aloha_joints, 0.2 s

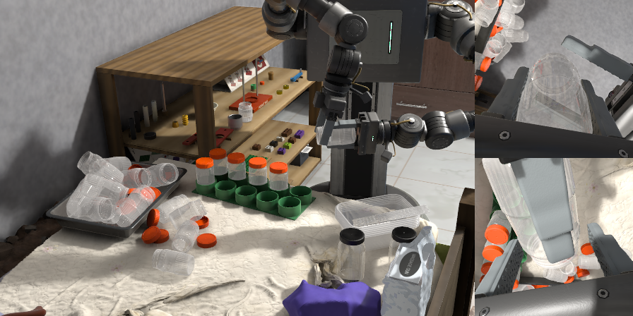R joints 123 -1 -125 104 -65 23 -97, 492 -101 271, 7 -25 -97, 97 25 0, 72. L joints 65 30 -100 111 15 -2 164, 486 -75 267, 23 -97 0, 21 5 98, 54. Torso joints 496. Base. Camera 1963 1 923, -88 -20 -44, -20 98 -5
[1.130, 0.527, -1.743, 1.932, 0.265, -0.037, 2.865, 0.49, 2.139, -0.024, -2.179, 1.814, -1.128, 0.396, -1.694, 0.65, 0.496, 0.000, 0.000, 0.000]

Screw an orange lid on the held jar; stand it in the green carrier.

[1.133, 0.630, -1.765, 1.996, 0.277, 0.007, 2.853, 0.41, 2.134, 0.016, -2.195, 1.831, -1.120, 0.374, -1.707, 0.58, 0.496, 0.000, 0.000, 0.000]
